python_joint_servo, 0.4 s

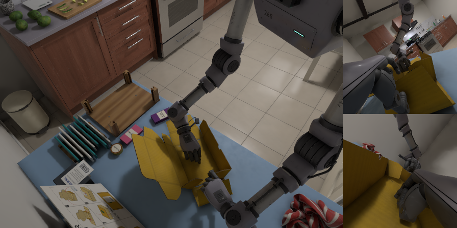R joints 8 -6 55 68 -71 -113, 360 10 11, 6 52 -85, 10 85 52, 0, tips 21 44 80, 21 50 125, 5 43 74, -11 40 66, -27 37 60. L joints 12 11 58 82 -89 -110, 382 149 65, 0 -56 -83, 0 83 -56, 30, tips 15 -15 108, 24 -77 109, 5 -44 74, -11 -39 66, -27 -38 59. Torso joints 736. Base. Camera 634 422 963, -24 -58 -78, -89 44 -6
right.servo_j([0.138, -0.111, 0.953, 1.186, -1.243, -1.964])
right.gripper.move(0.000)
right.move_thumb(0.021, 0.044, 0.080)
right.move_index(0.021, 0.050, 0.125)
right.move_middle(0.005, 0.043, 0.074)
right.move_ring(-0.011, 0.040, 0.066)
right.move_little(-0.027, 0.037, 0.060)
left.servo_j([0.204, 0.195, 1.019, 1.424, -1.559, -1.928])
left.gripper.move(0.030)
left.move_thumb(0.015, -0.015, 0.108)
left.move_index(0.024, -0.077, 0.109)
left.move_middle(0.005, -0.044, 0.074)
left.move_ring(-0.011, -0.039, 0.066)
left.move_little(-0.027, -0.038, 0.059)
torso.move(0.736)
base.move(0.000, 0.000, 0.000)

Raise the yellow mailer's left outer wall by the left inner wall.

right.servo_j([0.142, -0.116, 0.916, 1.181, -1.223, -1.989])
right.move_index(0.021, 0.053, 0.126)
right.move_middle(0.005, 0.044, 0.074)
right.move_little(-0.027, 0.038, 0.060)
left.servo_j([0.171, 0.202, 1.141, 1.231, -1.578, -1.869])
left.gripper.move(0.027)
left.move_thumb(0.016, -0.018, 0.108)
left.move_index(0.024, -0.075, 0.109)
left.move_ring(-0.011, -0.040, 0.066)
torso.move(0.735)
